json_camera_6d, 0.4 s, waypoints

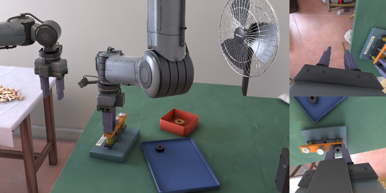R -110 93 1216, -3 91 42, -19 41 -89, 26. L -303 -7 1296, -3 91 42, 96 15 -25, 42. Base. Camera 702, 3 -91 -42
{"right": {"position": [-0.110, 0.093, 1.216], "rotation": [0.980, 0.109, -0.164, -0.195, 0.409, -0.891], "gripper": 0.026}, "left": {"position": [-0.303, -0.007, 1.296], "rotation": [0.293, -0.398, 0.869, 0.956, 0.148, -0.255], "gripper": 0.042}, "base": [0.000, 0.000, 0.000]}

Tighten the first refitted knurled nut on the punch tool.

{"right": {"position": [-0.109, 0.092, 1.217], "rotation": [0.467, 0.387, -0.795, -0.884, 0.176, -0.434], "gripper": 0.016}, "left": {"position": [-0.303, -0.007, 1.296], "rotation": [0.292, -0.399, 0.869, 0.956, 0.146, -0.254], "gripper": 0.042}, "base": [0.000, 0.000, 0.000]}
